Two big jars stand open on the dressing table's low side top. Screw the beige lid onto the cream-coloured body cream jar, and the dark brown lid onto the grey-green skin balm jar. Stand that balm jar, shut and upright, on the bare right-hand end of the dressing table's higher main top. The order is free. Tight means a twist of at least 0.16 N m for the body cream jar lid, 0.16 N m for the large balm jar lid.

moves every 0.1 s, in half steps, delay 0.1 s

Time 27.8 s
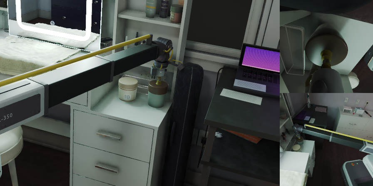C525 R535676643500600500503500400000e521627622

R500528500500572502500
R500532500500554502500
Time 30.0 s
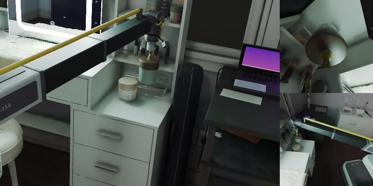C525 R520645643500600500438500421000e509600622

R407446499500492500500
R407448499500492500500
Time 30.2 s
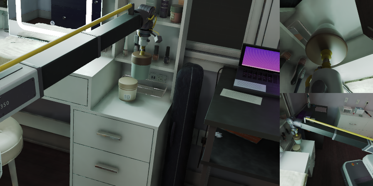C525 R508639643500600500441500419000e496593621

R409448498500494500500
R415452499500494500500
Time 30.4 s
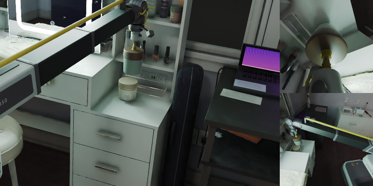C525 R498634643500600500443500418000e487589621

R428460500
R446468499500496500500
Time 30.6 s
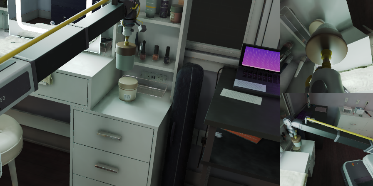C525 R491630643500600500444500417000e480585620

R463476499
R481488499
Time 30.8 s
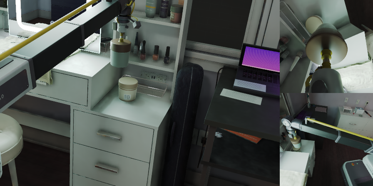C525 R487628643500600500445500416000e478584620

hold
hold
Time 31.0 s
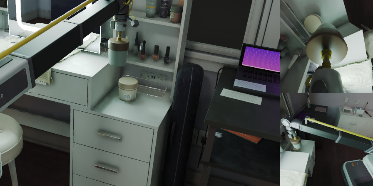C525 R486627643500600500445500416000e476583620

hold
R490496502
R477496506
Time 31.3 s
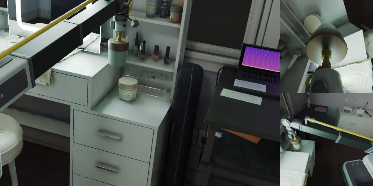C525 R486627643500600500445500416000e475583620

R459496510
R446496514
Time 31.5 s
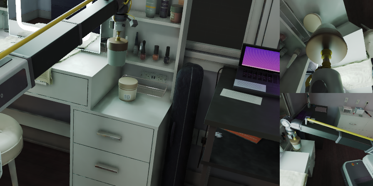C525 R483627644500600500445500416000e472583621

R430494518
R419494521
